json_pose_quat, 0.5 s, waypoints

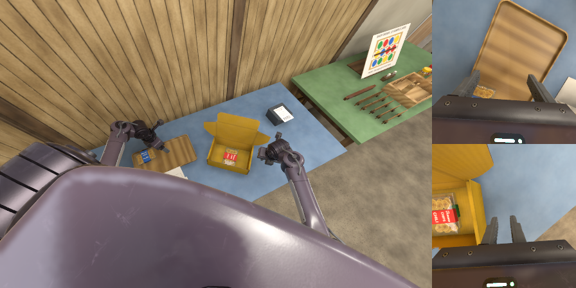R 510 -91 124, 21 3 -98, 11 -99 0, 22. L 383 464 104, 19 -9 -98, -40 -92 0, 89. Base. Camera 115 27 877, 44 18 -88, 38 -93 0
{"right": {"position": [0.510, -0.091, 0.124], "rotation": [0.007, -0.993, -0.056, -0.106], "gripper": 0.022}, "left": {"position": [0.383, 0.464, 0.104], "rotation": [0.024, 0.974, -0.201, 0.103], "gripper": 0.089}, "base": [0.000, 0.000, 0.000]}

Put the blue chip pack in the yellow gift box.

{"left": {"position": [0.309, 0.566, 0.073], "rotation": [0.033, 0.941, -0.323, 0.099], "gripper": 0.086}}
